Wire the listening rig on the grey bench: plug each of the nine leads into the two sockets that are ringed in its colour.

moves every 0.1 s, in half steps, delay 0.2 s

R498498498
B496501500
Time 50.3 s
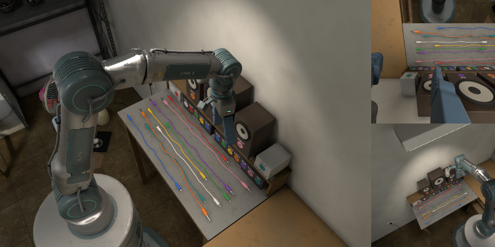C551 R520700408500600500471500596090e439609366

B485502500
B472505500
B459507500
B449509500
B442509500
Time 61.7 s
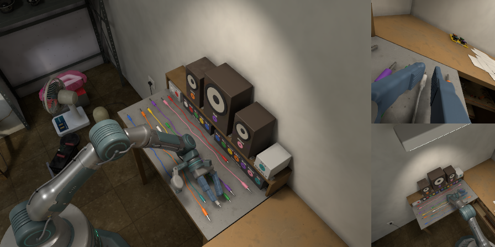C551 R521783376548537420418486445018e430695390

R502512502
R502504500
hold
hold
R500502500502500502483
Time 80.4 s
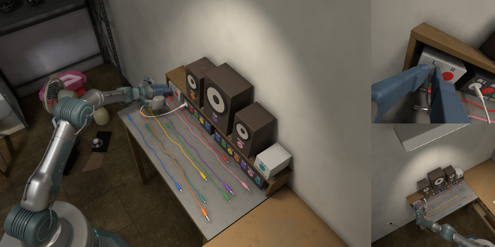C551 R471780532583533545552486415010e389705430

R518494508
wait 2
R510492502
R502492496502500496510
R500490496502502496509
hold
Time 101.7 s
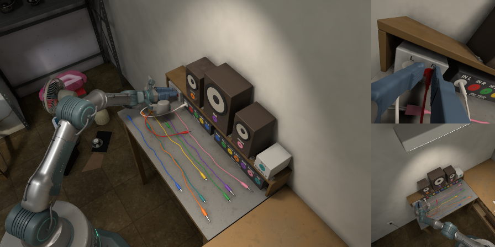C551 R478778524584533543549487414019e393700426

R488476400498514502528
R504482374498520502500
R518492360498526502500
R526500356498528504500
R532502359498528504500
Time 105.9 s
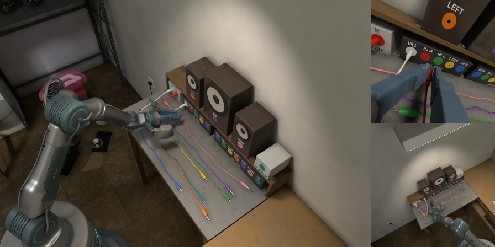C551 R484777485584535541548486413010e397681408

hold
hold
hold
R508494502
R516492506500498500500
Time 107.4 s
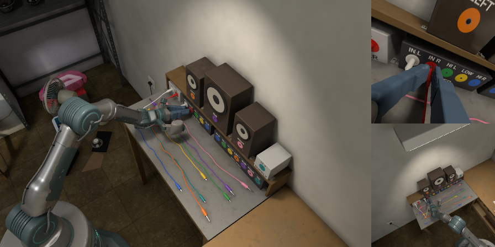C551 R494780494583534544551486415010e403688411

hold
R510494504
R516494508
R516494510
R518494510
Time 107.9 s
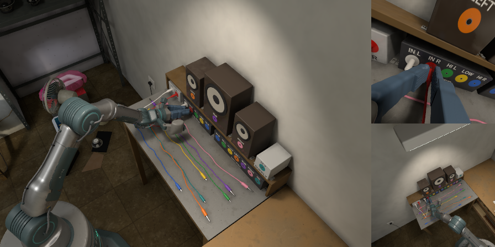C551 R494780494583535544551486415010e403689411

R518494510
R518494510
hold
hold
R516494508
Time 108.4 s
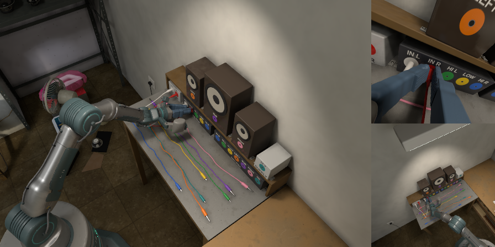C551 R496780495582536544551486415009e404690412

R518494510
hold
R518494508
R510492504
R500492498504500496510
R500490496
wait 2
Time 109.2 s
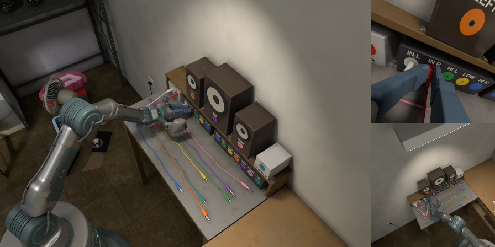C551 R496780495582536544551486415009e404689411

hold
hold
hold
hold
R492486490
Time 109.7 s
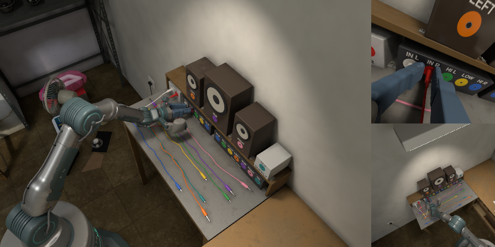C551 R496779495583534545551486415019e404689411

R486474476500502500500
R491458444500512500500
R503452412502524502527
R520458384504540502500
R532470367504554502500
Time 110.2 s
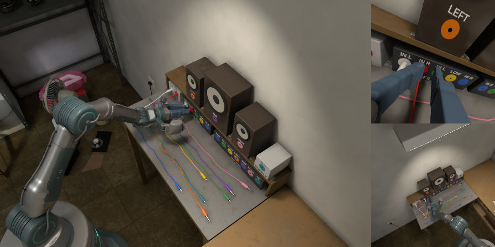C551 R494773487585534540546487412019e401684408

R538484363504560502500
R542492363504562502500
R542500363504564502500
R542504363504564502500
R542508365504562500500
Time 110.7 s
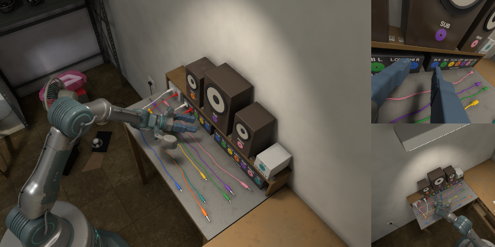C551 R504768452594535496499492400046e401678401

R542512367504562500500
R540514369504562498500
R540516371504562498500
R538518371504562498500
R538520373504562498500
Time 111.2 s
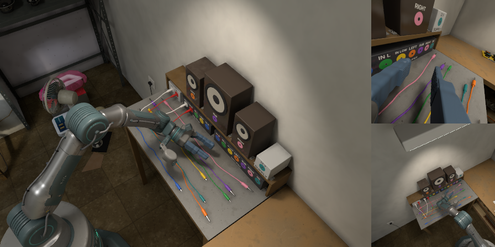C551 R516771417577537448445496416046e412685400

R534522385504556496500
R530522400502548496500
R521520428500528498500
R515516456500510498500
R506506482
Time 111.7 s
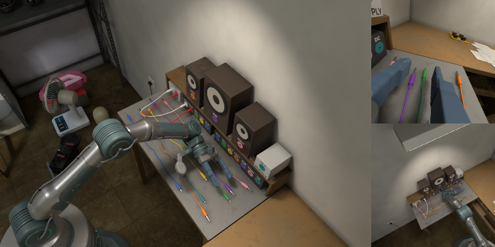C551 R525777389545538419413499451046e430700395

R500500494500500500500
hold
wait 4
R498500498
hold
hold
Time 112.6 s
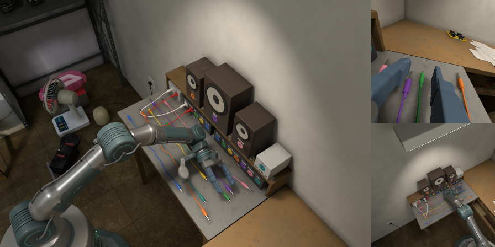C551 R527780383541538417411500455046e433703394

hold
R506502492500498500473
R514508486
R518522482500498500500
R516532486500496498500
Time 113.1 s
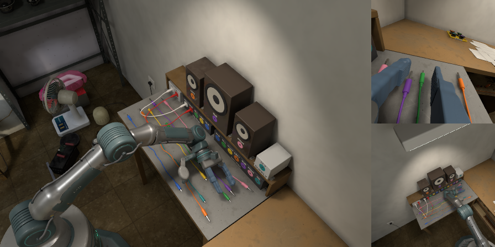C551 R527780383542538417411500455046e433703393

R510532492
R502524496500498500513
R500512496
hold
R498510498
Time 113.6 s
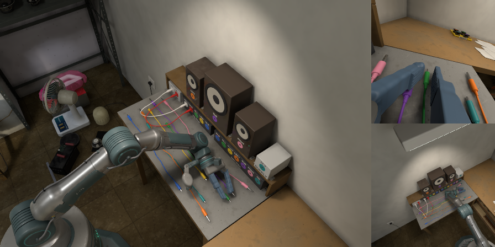C551 R531787380544537418412501453019e436708393

R498510498500500504515
R492508496
R488508492498498504507
R484506490
R482506492
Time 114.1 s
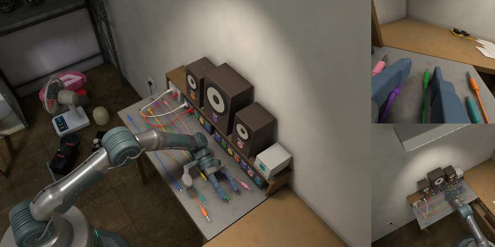C551 R531787380544537418412502453046e436707393

R484506492
R488504494
R492496498
R494484500
R494466510
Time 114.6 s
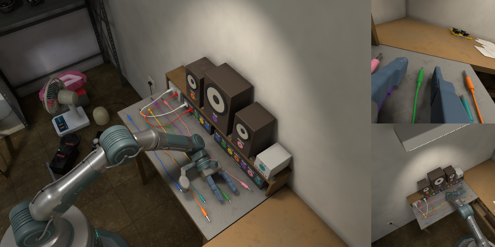C551 R528788378545537419412502452052e435705392

R494454520500500502495
R494462522
R494478518
R496488510
hold
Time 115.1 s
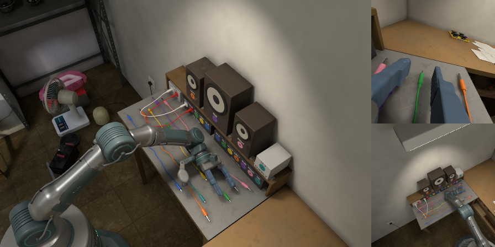C551 R527781382544538419412500452047e432701393

hold
hold
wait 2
R502490504500506500491
R504482508500514500500
R506484508500520500500
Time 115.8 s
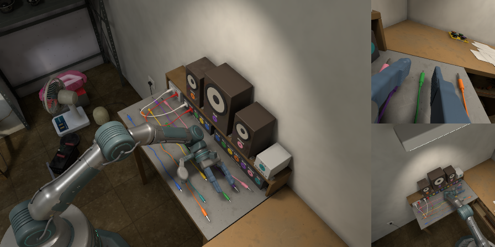C551 R526779384544538418412500452047e432701393

R506490502500520500500
R506504490500514500500
R506516482500508498500
R504512486
R500502494
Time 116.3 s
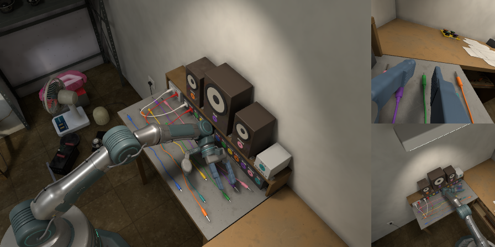C551 R528777385531538413406500466038e436710395

hold
R498498498
R500500498500498502481
R504506492498486506500
R508512486494474512500
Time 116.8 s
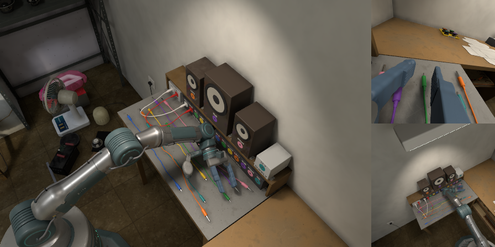C551 R529779383530537412405500467038e437712395

R508522486492466516500
R508530490492466516500
R504530494496478512500
R500526498
R500520500
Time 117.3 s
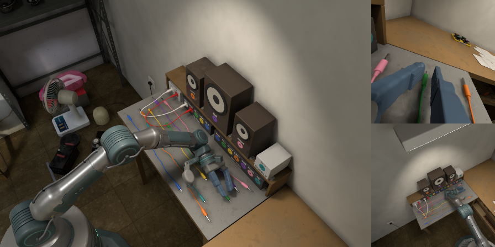C551 R531784381544537418414490449019e435705393

R502512500500500500481
R502508500
hold
hold
hold
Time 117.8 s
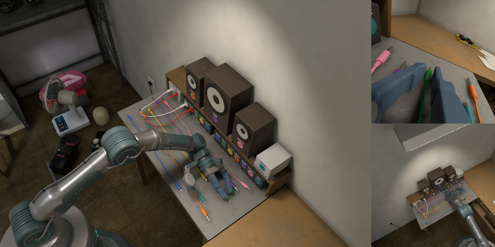C551 R532788381548537420418486444016e436707393

hold
hold
hold
R494490498502500500500
R494468496502500498500
R492428498504498494500
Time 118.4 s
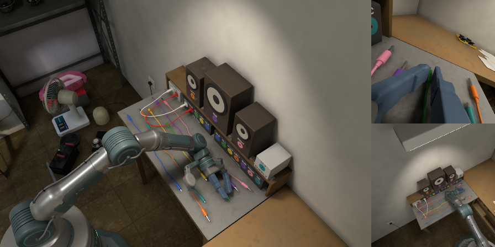C551 R532789381548537420418486444010e436708393

R492398500506498490500
R496378506506492484500
R502368512504484480500
R506364520502478478500
R512364526500472476500
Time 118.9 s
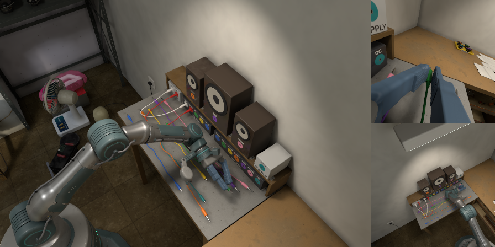C551 R531766382556535425421496439010e429693389

R515366532500468472500
R515366538500464472500
R517368542500464472500
R519368544500464472500
R521370550500466472500
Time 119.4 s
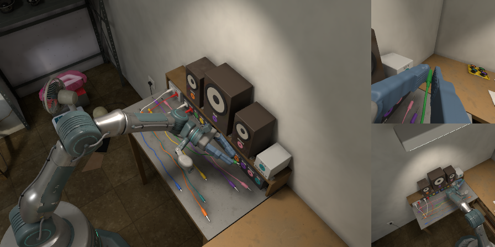C551 R535729391581520445443513419010e413673381

R521372552502470472500
R525380554504474472500
R527390554504480474500
R523408544506486478500
R509428530506490484500
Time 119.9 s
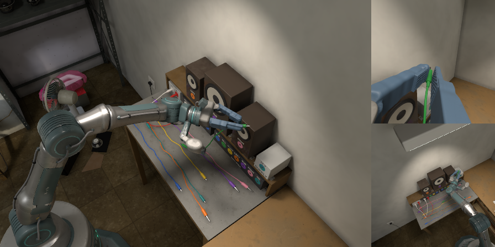C551 R541696406595498470471526408010e405665376

R472456508502492494500
R434478491496494502500
R412490493494492506500
R408498506496492508500
R410502522496490508500
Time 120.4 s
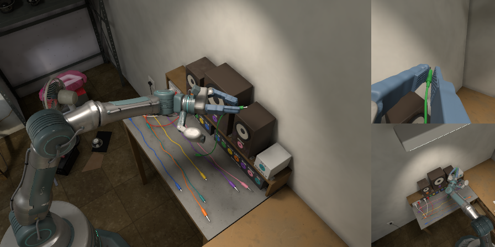C551 R537683411597491477481529406010e399661373

R411502535496486506500
R415500547498484504500
R421500555498484504500
R429504565498482504500
R435510569496480502500
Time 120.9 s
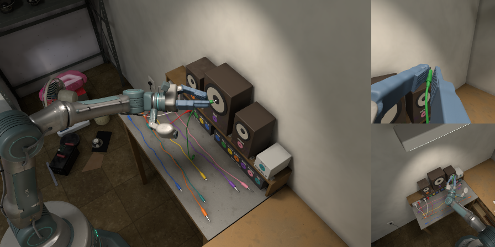C551 R511683420599495491492524403010e382653366

R441532559492482504500
R445558545488482508500
R451590533482480512500
R456612525476478514500
R460624527476476516500
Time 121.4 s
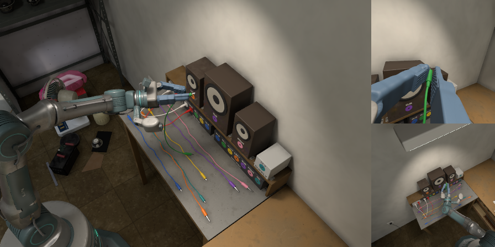C551 R494693436600500508508517402010e375652365

R461626535476476516500
R465624541476476516500
R469622545478474516500
R473620552480474518500
R477618558480476516500
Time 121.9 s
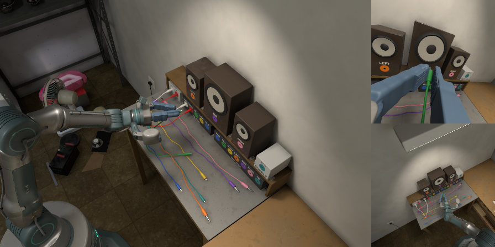C551 R484727446595517528529496404010e378653370

R485614564484480514500
R495612568486482512500
R511606572490486510500
R527596574494490508500
R543580573
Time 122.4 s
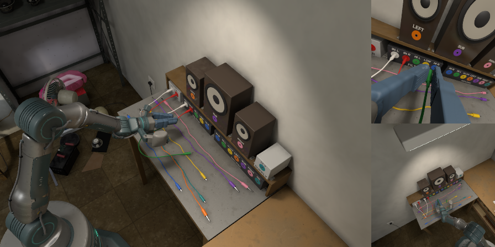C551 R481756461585533540546487412010e388662386

R551562563
R545538543502500498500
R532516525504500496500
R516502508
hold
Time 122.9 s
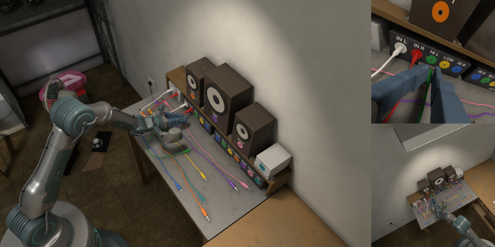C551 R492778480583537543550486415010e401680403

hold
hold
hold
hold
R508494502
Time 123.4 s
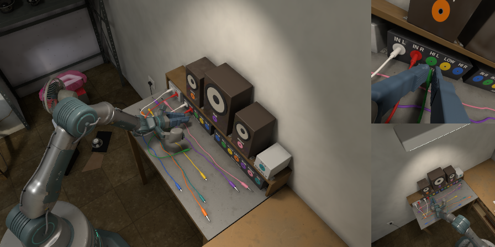C551 R493779481583536543550486415010e403682405

R516492506
R520494510
R518498510
R514502508
R510504506
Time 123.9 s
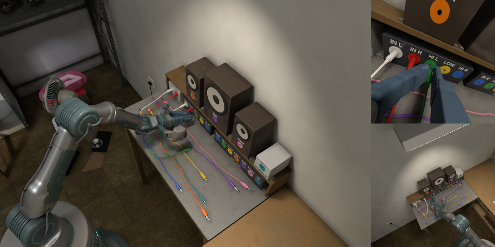C551 R497778483583536543550486415010e404683405

R510502506
R510500504
R506498502
R504494502
R504494502
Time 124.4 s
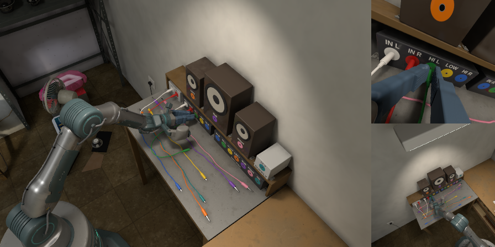C551 R500780485583536543550486415010e406686406

hold
hold
R508494504
R514494508
R516494510
R516494508
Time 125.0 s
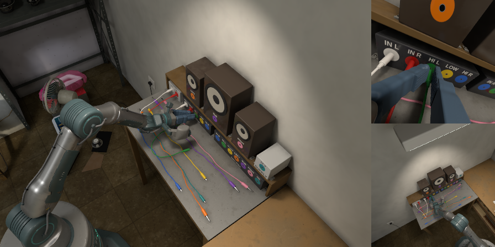C551 R501779485583536543550486415010e407686407

R518494510
R518494510
R514494508502500498500
hold
hold
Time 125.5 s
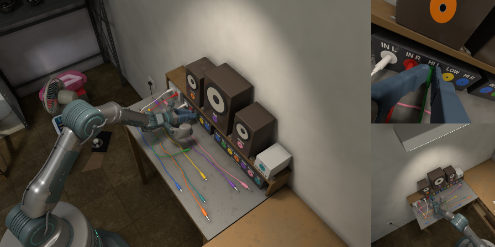C551 R502779486583537543550486415010e407687407

R514492508
R516492510
hold
R516492508
R508490504
R500490498502500496510
R500488498502500498509
hold
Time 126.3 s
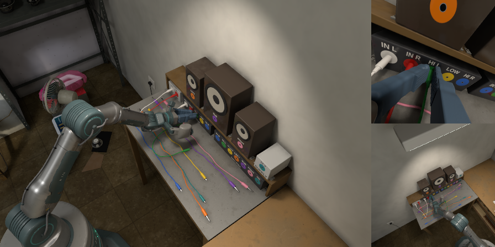C551 R502780486582537543551486415009e407687407

R498492498502500498500
hold
hold
hold
hold
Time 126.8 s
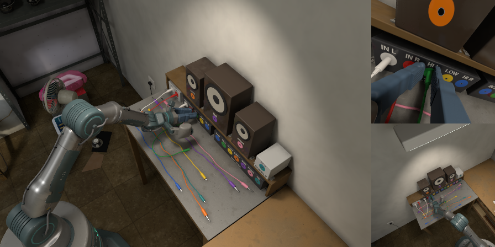C551 R503778487583536543551486415019e407687407

R486490488
R472482472500502500500
R461474437500508500500
R458474405500514500540
R460480379500518500540
R464488363500522502540
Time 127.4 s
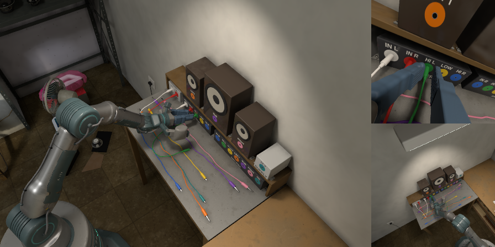C551 R498776480584536541548486414019e404681403

R470494355498526502540
R476498358498528500524
R484506370500526500500
R494514388500522500500
R503520426498516500500
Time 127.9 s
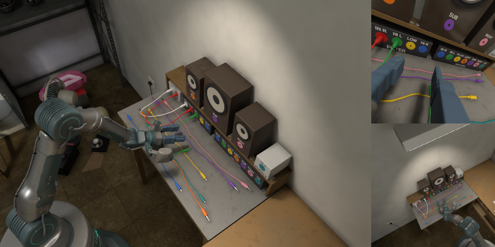C551 R489773448589537526533486407059e397669391

R511520462
R508512486500504500500
hold
hold
hold
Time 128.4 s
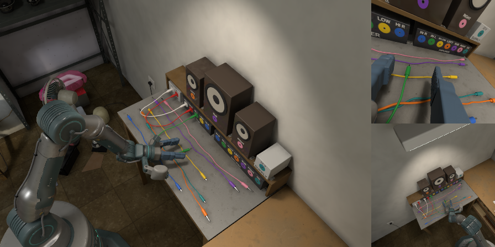C551 R489778428592537514520486403074e400669389

hold
hold
R504502510500498500460
R508506524502496502460
R511510536504494502460
R513514540506490502464
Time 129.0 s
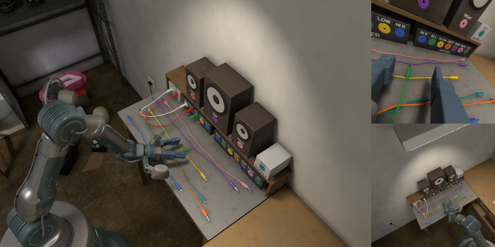C551 R490779430592537514520486403067e400669389

R511524540508488502500
R509530532508488502500
R506530520506492500500
R502526508504496500500
R498518504
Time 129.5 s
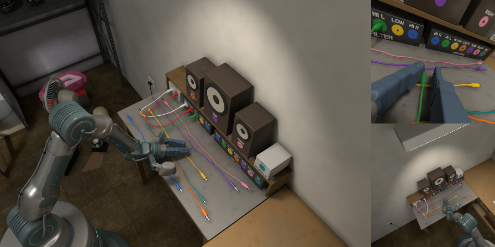C551 R493785440589538524529492405020e405675394

R496510502
hold
R496504500
R496504500500500500490
R496504500498500502490
R496504500498498502490
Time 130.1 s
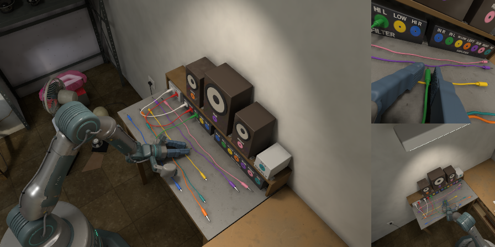C551 R493789441589537525530493405019e408678396

R496504498500498502487
hold
hold
hold
hold
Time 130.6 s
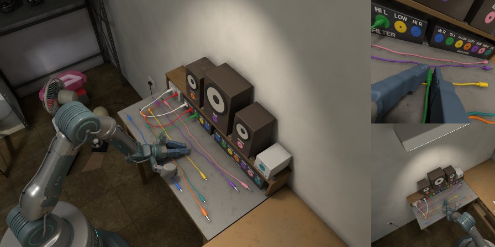C551 R493789441589537526530493405010e408678396

R498486498
R500466496498500502500
R514438490496498498500
R530428483492494494500
R560446471484486488500
R585472463476480482500
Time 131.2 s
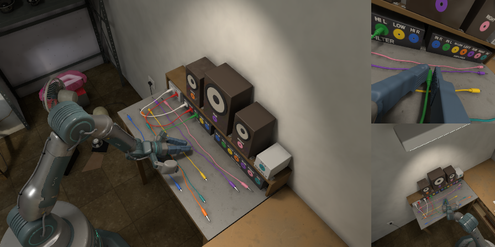C551 R495780440589537526531491406010e405674392

R602496472476478480500
R602510486480482482500
R578514501488490488500
R546510511496496494500
R518502508
